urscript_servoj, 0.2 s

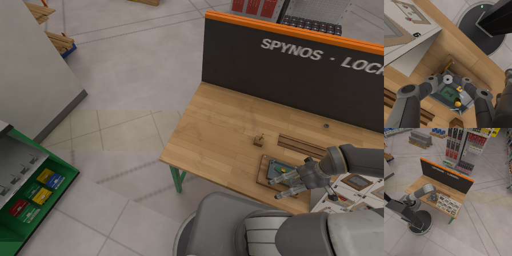R joints 75 41 42 135 -75 33 -105, 359 -210 926, 0 0 -100, -51 86 0, 20, tips 0 -23 176, 30 124 157, 0 20 178, -30 124 158. Torso joints 880. Base. Head 17 58. Camera 6 177 1736, 51 16 -84, 29 -96 0
servoj([1.3023, 0.7101, 0.7373, 2.3604, -1.3110, 0.5729, -1.8354])
rq_move(221)
set_thumb([0.000, -0.023, 0.176])
set_index([0.030, 0.124, 0.157])
set_middle([0.000, 0.020, 0.178])
set_ring([-0.030, 0.124, 0.158])
set_torso([0.880])
set_base([0.000, 0.000, 0.0000])
set_head([0.2970, 1.0039])

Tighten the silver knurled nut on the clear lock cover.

servoj([1.2830, 0.7021, 0.7211, 2.3598, -1.2942, 0.5606, -1.7154])
rq_move(247)
set_thumb([0.000, -0.015, 0.173])
set_index([0.030, 0.116, 0.164])
set_middle([0.000, 0.006, 0.173])
set_ring([-0.030, 0.116, 0.164])
